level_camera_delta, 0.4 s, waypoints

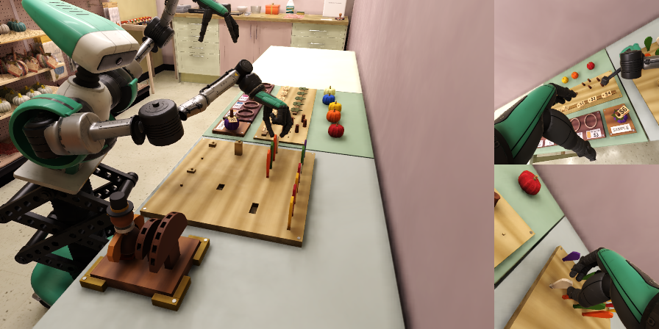R 103 431 909, 6 93 -37, 97 -14 -20, 17, tips 15 31 125, 23 63 126, 6 63 125, -10 40 66, -21 39 59. L -97 190 1152, 0 100 0, -100 0 -2, 96, tips 15 12 123, 21 -106 124, 4 -106 125, -13 -107 122, -28 -104 102. Base. Camera 502, 1 52 86, 100 -2 0

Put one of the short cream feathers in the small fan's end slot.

R501519499500500499489t500506500i500494500m500495500r500500501l500500501 L500500500 B500500500
